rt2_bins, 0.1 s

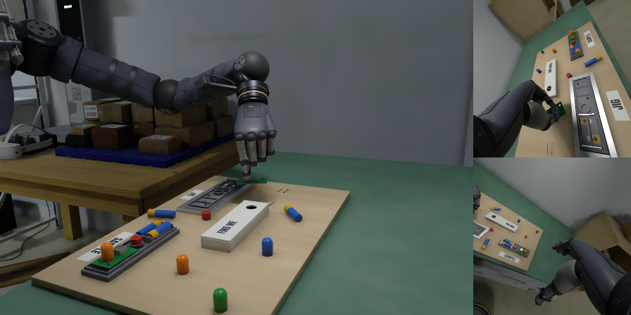R 446 -63 297, 0 0 -100, 100 0 0, 96, tips 15 -12 123, 21 106 124, 4 106 125, -13 107 122, -28 104 102. L 593 307 67, 1 1 -100, -53 85 0, 2, tips 15 -35 124, 16 -60 125, 7 -45 64, -10 -41 57, -22 -42 51. Camera 999 -323 286, -55 80 -24, 83 56 -3

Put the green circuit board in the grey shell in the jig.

0 128 128 128 128 128 128 0 128 128 128 128 128 128 128 128 128 128 128 128 128 128 128 125 125 128 128 129 101 255 128 128 128 128 128 128 128 128 128 128 127 127 128 128 128
